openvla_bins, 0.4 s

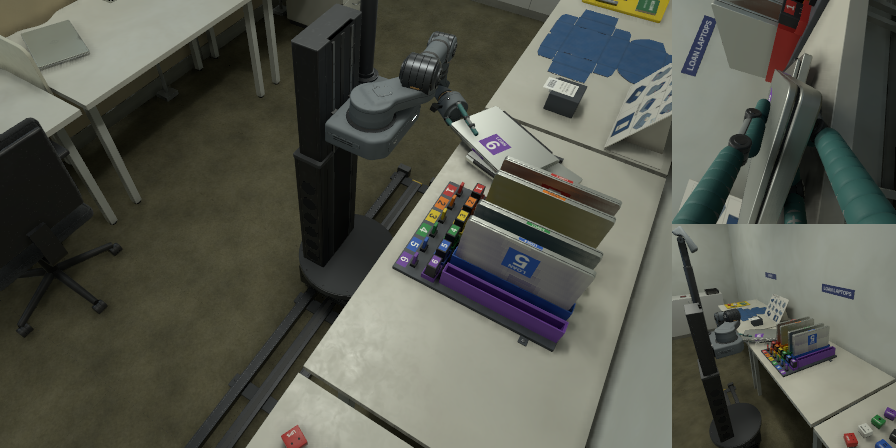R 485 -306 1691, 30 77 -56, -83 50 24, 32. Base. Camera 1192, 0 -61 -79

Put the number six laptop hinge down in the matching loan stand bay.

128 126 126 126 128 127 0 128 128 128
